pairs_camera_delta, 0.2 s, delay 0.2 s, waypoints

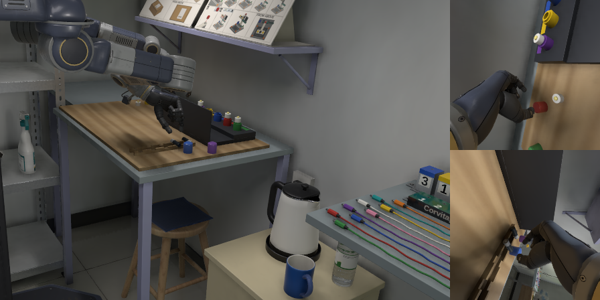R -162 -68 1498, 36 89 -29, 81 -14 57, 14, tips 15 27 125, 15 68 126, 6 43 74, -10 40 66, -21 39 59. L -184 -233 1921, -6 70 71, -100 -8 -1, 26, tips 15 -18 124, 15 -75 125, 6 -44 74, -10 -40 66, -22 -39 59. Base. Camera 1368, 8 -94 -34

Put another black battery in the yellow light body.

R: position x=-1 y=+1 z=+0 rotation rx=+0.1 ry=-0.2 rz=+0.1 grip=+1 thumb thumb_x=+0 thumb_y=+0 thumb_z=+0 index index_x=+1 index_y=+0 index_z=+0 middle middle_x=+0 middle_y=+0 middle_z=-1 ring ring_x=+0 ring_y=+0 ring_z=-1 little little_x=+1 little_y=+0 little_z=+0 | L: position x=-16 y=-3 z=+22 rotation rx=+0.1 ry=+0.2 rz=+0.1 grip=-1 thumb thumb_x=+0 thumb_y=+0 thumb_z=+0 index index_x=+0 index_y=+0 index_z=+0 middle middle_x=+0 middle_y=+0 middle_z=+0 ring ring_x=+0 ring_y=+0 ring_z=+0 little little_x=+0 little_y=+0 little_z=+0 | base forward=+0 left=+0 turn_left=+0.0
